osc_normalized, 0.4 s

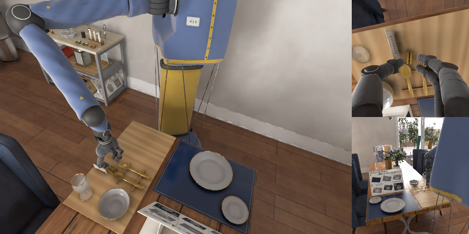R 569 -516 845, 0 1 -100, -67 74 1, 30, tips 0 -27 176, 15 25 178, -15 25 178. Camera 1159 -369 1758, -68 20 -70, 18 98 10

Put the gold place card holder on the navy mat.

[0.012, 0.003, -0.026, 0.000, 0.000, 0.000, 0.61, 0.000, 0.000, 0.000, 0.000, 0.000, 0.000, 0.000, 0.000, 0.000]
